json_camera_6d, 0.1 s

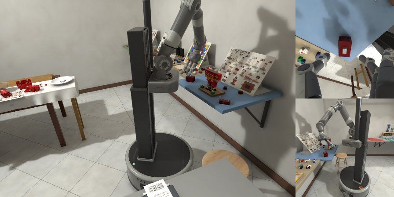R 383 -244 1647, -13 81 57, -60 39 -70, 89, tips 0 -57 176, 30 117 164, 0 55 178, -30 122 159. Base. Camera 1427, -7 -89 -45
{"arm": {"position": [0.383, -0.244, 1.647], "rotation": [0.791, 0.432, -0.432, -0.597, 0.393, -0.699], "gripper": 0.089, "thumb": [0.000, -0.057, 0.176], "index": [0.030, 0.117, 0.164], "middle": [0.000, 0.055, 0.178], "ring": [-0.030, 0.122, 0.159]}, "base": [0.000, 0.000, 0.000]}

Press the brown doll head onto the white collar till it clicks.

{"arm": {"position": [0.385, -0.232, 1.653], "rotation": [0.791, 0.432, -0.432, -0.597, 0.394, -0.699], "gripper": 0.072, "thumb": [0.000, -0.047, 0.176], "index": [0.030, 0.125, 0.156], "middle": [0.000, 0.044, 0.178], "ring": [-0.030, 0.125, 0.157]}, "base": [0.000, 0.000, 0.000]}
